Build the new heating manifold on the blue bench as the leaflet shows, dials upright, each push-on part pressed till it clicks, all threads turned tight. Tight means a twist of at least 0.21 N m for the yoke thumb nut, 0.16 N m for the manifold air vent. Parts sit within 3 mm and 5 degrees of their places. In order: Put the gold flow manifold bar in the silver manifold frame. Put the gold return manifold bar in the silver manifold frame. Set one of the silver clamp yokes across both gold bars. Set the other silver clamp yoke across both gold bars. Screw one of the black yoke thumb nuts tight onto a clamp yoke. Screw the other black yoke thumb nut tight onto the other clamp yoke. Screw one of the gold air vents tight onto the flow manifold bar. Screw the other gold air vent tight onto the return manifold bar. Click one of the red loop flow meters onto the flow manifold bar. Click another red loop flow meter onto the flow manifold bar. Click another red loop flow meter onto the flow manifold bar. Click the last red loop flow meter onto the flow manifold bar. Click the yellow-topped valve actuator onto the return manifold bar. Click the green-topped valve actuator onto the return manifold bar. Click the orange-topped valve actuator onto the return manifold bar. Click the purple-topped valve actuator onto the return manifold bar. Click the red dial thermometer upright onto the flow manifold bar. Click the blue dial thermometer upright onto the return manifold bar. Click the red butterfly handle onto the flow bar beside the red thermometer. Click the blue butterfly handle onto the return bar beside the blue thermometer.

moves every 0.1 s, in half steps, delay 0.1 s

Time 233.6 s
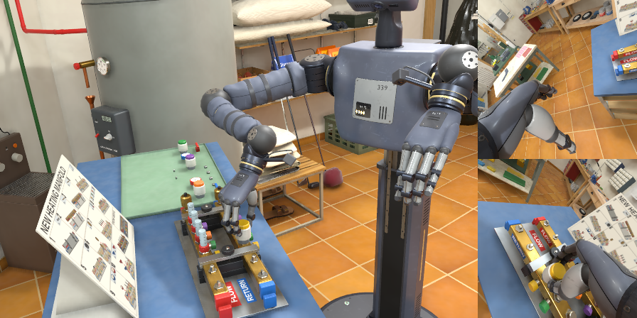C522 R492646492499600497432497427030t513524624i523569625m506569624r490543556l478542551e474593585 L574595434500600500569500572096t515512623i521394624m504394625r487393622l472396602e664581447

hold
R497536502
R498526501e500500500
R498514501
R498504501
R498496501
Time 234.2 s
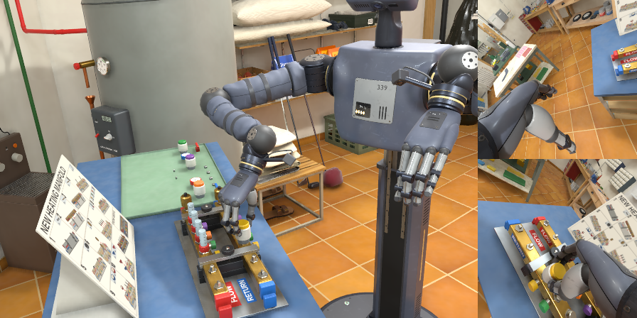C522 R492646492500600498432498427030t514524624i523569625m506569624r490543556l478542551e474592584 L574596434500600500569500572096t515512623i521394624m504394625r487393622l472396602e664581447

R498496501
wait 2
Rt502522494i499490498m500490497
R498500501t500499500i500499500m500499500
Rt500499500i500501500m500501500
R500498500t500498500i500503500m500503500
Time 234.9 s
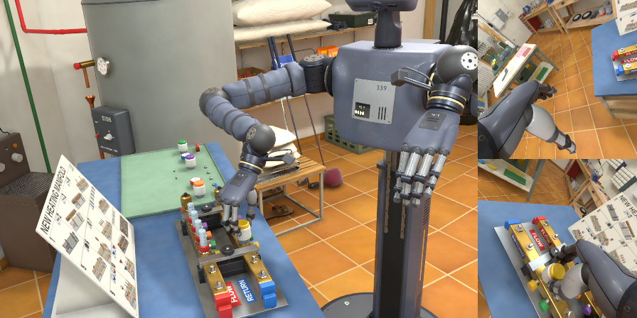C522 R491646492500600498432499427032t514522624i524569625m506569625r490543556l478542551e474592585 L573596433500600500569500572096t515512623i521394624m504394625r487393622l472396602e664581447

R499480503t500498500i500504500m500504500
R498458508t500492500i500508500m500508500r500499502l500499501
R492442533500502500500t501493500i500507500r500497503l501498505
R481442562500504500500t501496500i500504500r500498506l500499503
R474460585500506500500r500499504l501499506e487474584
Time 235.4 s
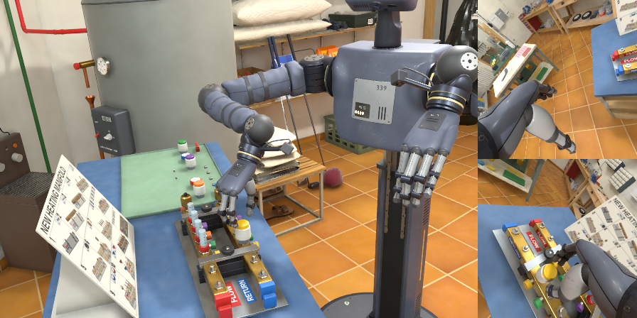C522 R490638495500600499431499428048t514515624i524577625m506577625r490542558l478541552e473588588 L573596433500600500569500572096t515512623i521394624m504394625r487393622l472396602e664581447

R468480598500508500500l501499504e492478600
R466498604502508499500r500500502
R466504604502508499500r500500502l500500502
R469510604502508499500r500500502
R469510604500508500500r500500502l500500501
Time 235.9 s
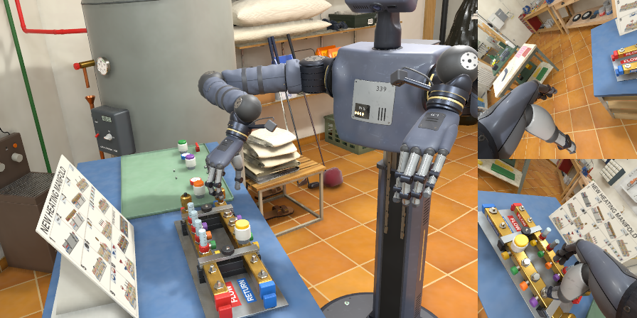C522 R482633521500600498426499433050t515514624i524578625m506579625r490540563l479539558e472584615 L573596434500600500570500572096t515512623i521394624m504394625r487393622l472396602e664582447

R466510604500508500500r500500502
R466510604502508499500r500500502
R468510603502508499500
R468510603500508500500
R468510603500506500500
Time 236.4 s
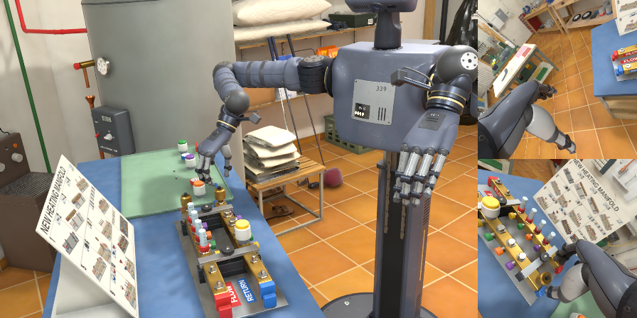C522 R473636549500600499421499438050t515514624i524578625m506579625r490540566l478539559e484582646 L573596434500600500570500572096t515512623i521394624m504394625r487393622l472396602e664582447

R469510604502506499500
R466510604502508499500
R466510604500508500500
R466510604500508500500e581482559
R466510604500508500500
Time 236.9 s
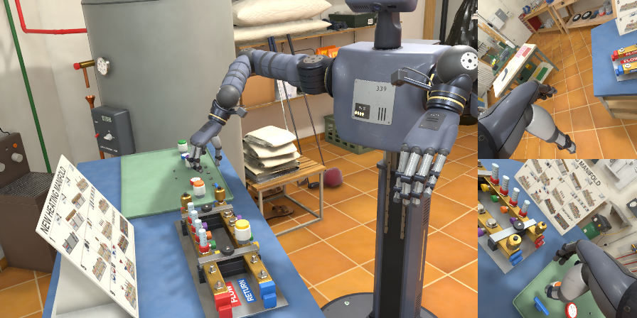C522 R464638577500600499417499444050t515514624i524578625m506579625r490540566l478539559e505575669 L573596434500600500569500572096t515512623i521394624m504394625r487393622l472396602e664582447

R468510603501508502500
R469512604503508501500
R465510602502508499500
R465510602500508500500e549484515
R466510604500508500500e546488515
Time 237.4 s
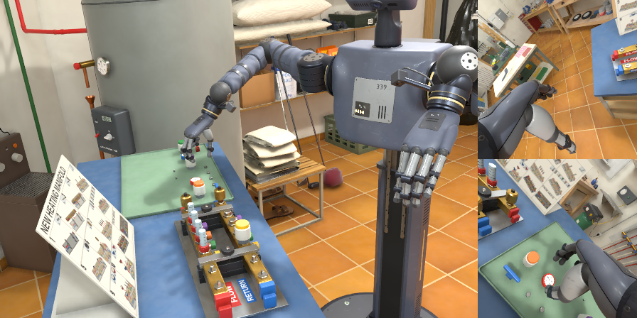C522 R455641605500600499413500450050t515514624i524578625m506579625r490540566l478539559e524570679 L573596434500600500569500572096t515512623i521394624m504394625r487393622l472396602e664581447

R467510605500508500500e536488509
R466508604500508500500e527488507
R468510603500508500500e519498505
R468510603501508502500e517508506
R467510605503508501500e513522506
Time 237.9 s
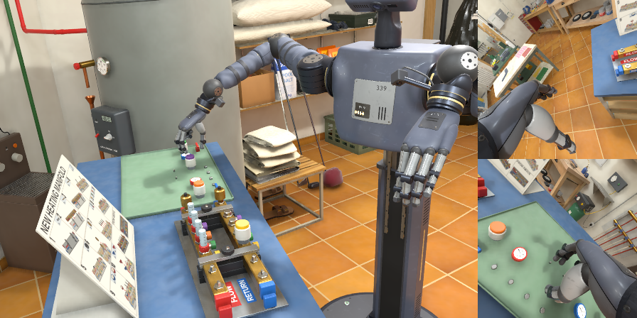C522 R446644634500600499410500457050t515514624i524578625m506579625r490540566l478539559e533567681 L573596434500600500570500572096t515512623i521394624m504394625r487393622l472396602e664581447

R466510604502508499500
R468510603500508500500
R468510603501506502500
R468510603503506501500
R466510599502508499500
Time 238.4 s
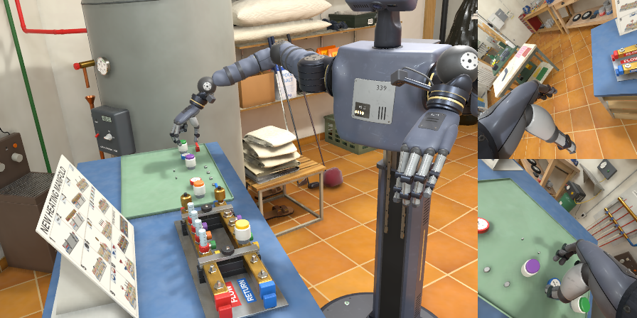C522 R438647662500600499407499464050t515514624i524578625m506579625r490540566l478539559e535575682 L573596434500600500569500572096t515512623i521394624m504394625r487393622l472396602e664581447

R468512598500508500500
R471514592501506502500
R474514585503506501500
R479516563502506499500
R487518540
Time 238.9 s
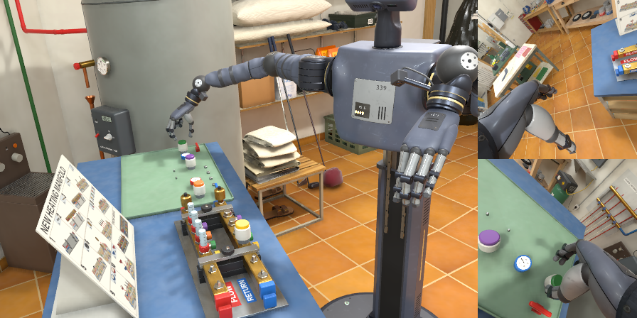C522 R429650688500600499405500469050t515514624i524578625m506579625r490540566l478539559e526584680 L573596434500600500569500572096t515512623i521394624m504394625r487393622l472396602e664581447

R493512520
hold
hold
hold
R500516500
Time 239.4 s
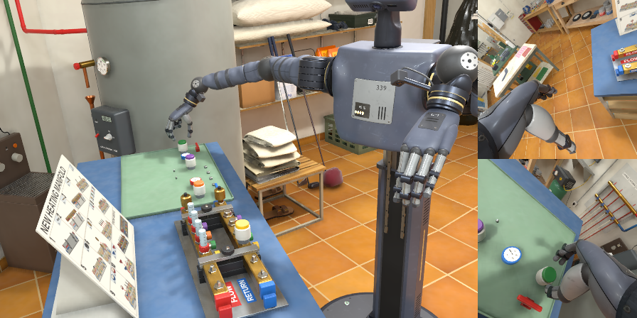C522 R428653693500600500404500471050t515514624i524578625m506579625r490540566l478539559e522587678 L573596434500600500569500572096t515512623i521394624m504394625r487393622l472396602e664581447

R500532500
R500538500
R500534500
R499520498
hold
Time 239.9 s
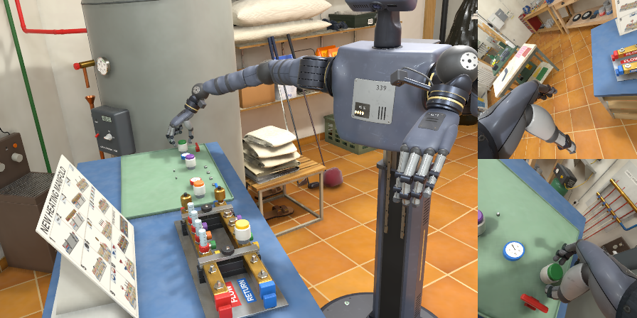C522 R428661693500600500404500471050t515514624i524578625m506579625r490540566l478539559e521591677 L573596434500600500569500572096t515512623i521394624m504394625r487393622l472396602e664581447

R502498499
hold
Rt500505500i500496500m500496500
Ri500495500m500495500
Rt500505500i500495500
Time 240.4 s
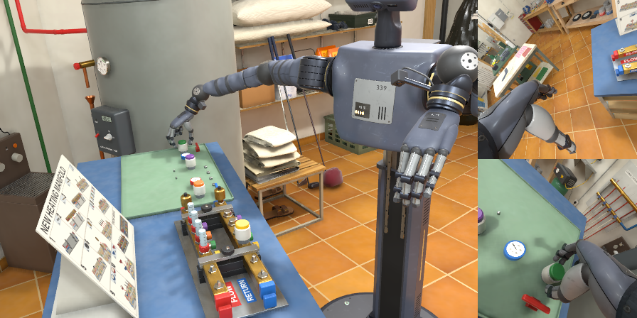C522 R428661693500600500404500471048t515515624i524577625m506578625r490540566l478539559e521591677 L573596434500600500569500572096t515512623i521394624m504394625r487393622l472396602e664581447

R501500502t500504500i500495500m500495500
Rt500504500i500495500m500495500
Rt500504500i500495500m500495500
Rt500499500i500501500m500495500
Rt500503500i500499500m500499500
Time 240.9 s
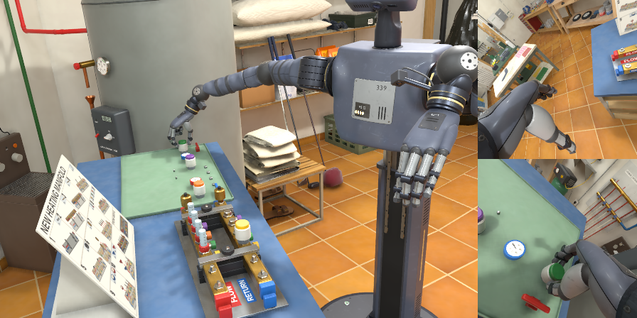C522 R428661693500600500404500471035t515521625i524570626m506570625r490540566l478539559e521591677 L573596434500600500569500572096t515512623i521394624m504394625r487393622l472396602e664581447

Rt501510498i499495499m500497499r500500498l501500499
Rt501517496i499492498m500495497r500500497l501500497
R500498500t501513497i499494499m500495498
R501480497i499493498m500494498r500500497l501500497
R502458492t501512498r500500497
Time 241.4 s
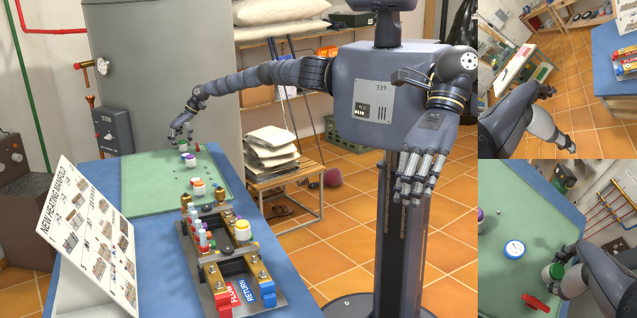C522 R428661693500600500404500471033t515522624i524570625m506570625r490540563l479540557e521591677 L573596434500600500569500572096t515512623i521394624m504394625r487393622l472396602e664581447

R511444468i499492498l500500498
R519442442500498500500t500513498r500500497l500500498
R527452419500496500500t501516497i499492499m500493498l500500498
R530464405500494500500t501518496i499491498m500492498r500501497l500501498
R533476399500494500500l500501498
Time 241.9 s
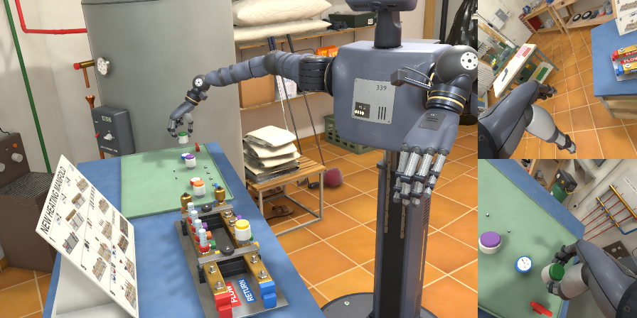C522 R431648682500600500405500470033t515522624i524570625m506569625r490540559l479540554e529581681 L573596434500600500569500572096t515512623i521394624m504394625r487393622l472396602e664581447

R532482397498494501500
R532486397498494501500r499501499l500501499
R534486396499494498500
R534486396499494498500
R532486397r500501499l500501499
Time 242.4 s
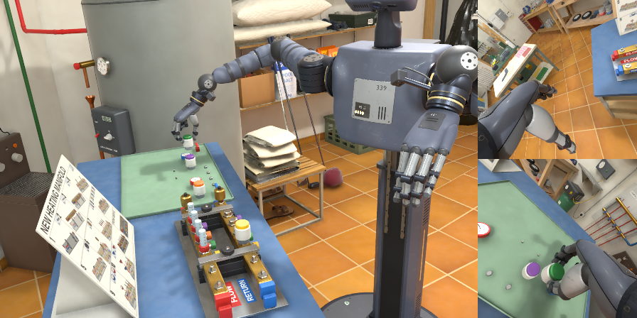C522 R440643654500600501407500464032t515522624i524569625m506569625r490541557l478541552e535569682 L573596434500600500569500572096t515512623i521394624m504394625r487393622l472396602e664581447

R532488397498496501500
R532488397498494501500e487486494
R532486397499494498500e481502495
R532486397499494498500
R532486397
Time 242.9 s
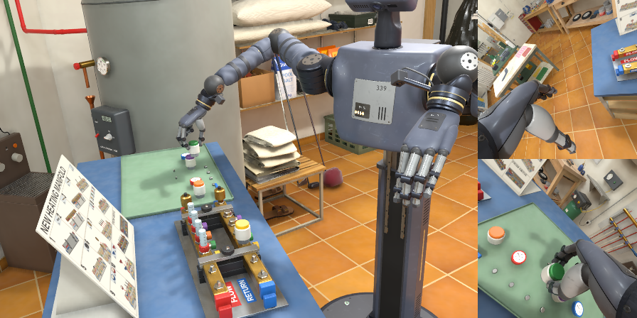C522 R449639626500600500409500460032t515522624i524569625m506569625r490542556l478542551e532563680 L573596434500600500569500572096t515512623i521394624m504394625r487393622l472396602e664581447

R532486397499496498500
R532486397499494498500
R533486399500494500500e445528482
R533486399498494501500e437532472
R532486397498494501500e429528466
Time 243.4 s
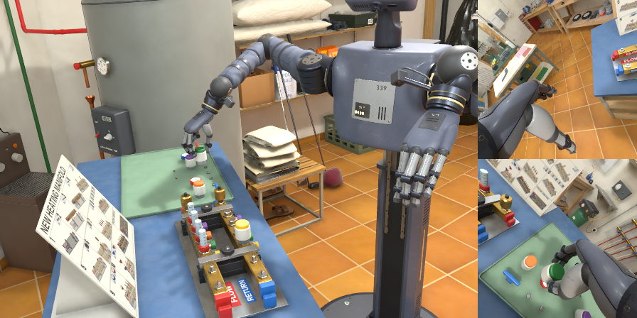C522 R458636598500600500411500455032t515522624i524569625m506569625r490542556l478542551e520567677 L573596434500600500569500572096t515512623i521394624m504394625r487393622l472396602e664581447

R532488397500494500500e420530455
R532486397500494500500e416536445
R532486397499494498500
R532486397500494500500
R533486399500494500500
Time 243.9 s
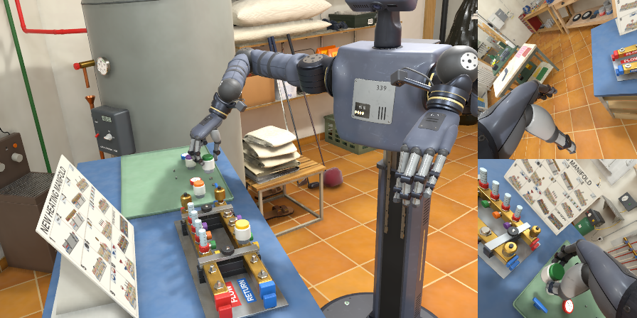C522 R466632570500600500413500450032t515522624i524569625m506569625r490542556l478542551e498576663 L573596434500600500569500572096t515512623i521394624m504394625r487393622l472396602e664581447

R533486399500494500500
R532486397500494500500
R532486397
R534488396500496500500
R535488398500494500500
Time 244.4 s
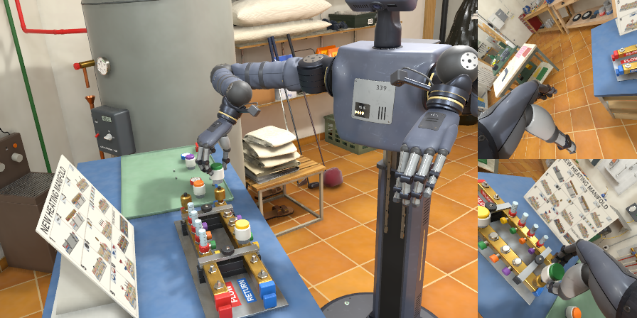C522 R475628543500600500416500446032t515522624i524569625m506569625r490542556l478542551e479584636 L573596434500600500569500572096t515512623i521394624m504394625r487393622l472396602e664581447

R533490399500494500500
R531494400498494501500e482506387
R532508404498494501500
R529522411500494500500
R524546430
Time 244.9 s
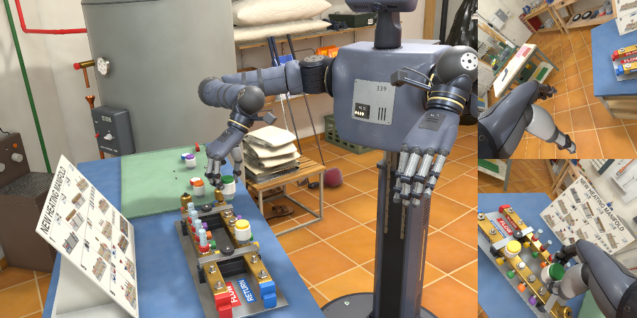C522 R484627515500600500419500442032t515522624i524569625m506569625r490542556l478542551e472588604 L573596434500600500569500572096t515512623i521394624m504394625r487393622l472396602e664581447

R515562451
R507560477498498501500
R503546494
R501524502
R501508502
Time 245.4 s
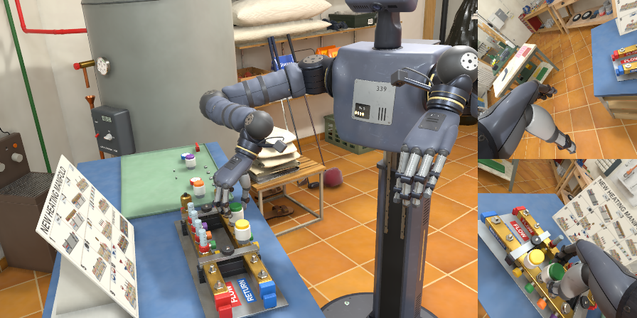C522 R487641504500600500420500440032t515522624i524569625m506569625r490542556l478542551e474596593 L573596434500600500569500572096t515512623i521394624m504394625r487393622l472396602e664581447

hold
hold
R500502500499500498500
R498506501
R498508501
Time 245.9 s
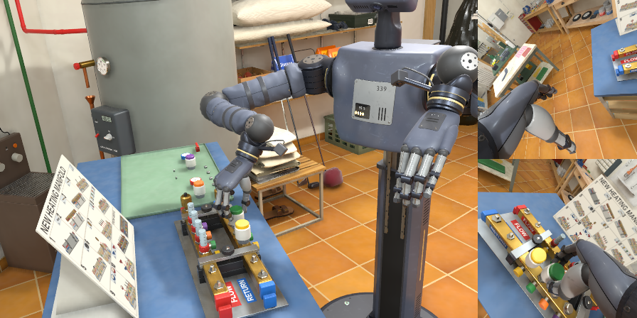C522 R487642504500600500420500440032t515522624i524569625m506569625r490542556l478542551e474597593 L573596434500600500569500572096t515512623i521394624m504394625r487393622l472396602e664581447

R501510502e500496500
R500512500
R500510500
R500508500
R500502500
